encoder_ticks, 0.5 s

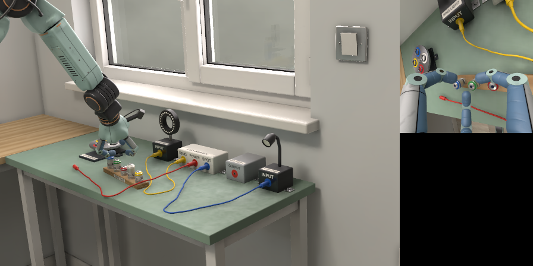R joints 3 29 111 -102 -26 -121, 538 80 76, 40 40 -82, -56 -60 -57, 37, tips 0 -26 133, 23 13 133, -23 13 133. Torso joints 248. Base. Camera -295 -1435 601, 58 77 -27, 79 -61 -6
2078,2380,3312,892,1753,674,37,0,-26,133,23,13,133,-23,13,133,248,0,0,2048

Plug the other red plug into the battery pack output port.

1986,2404,3331,829,1661,504,37,0,-27,133,23,13,133,-23,13,133,248,0,0,2048
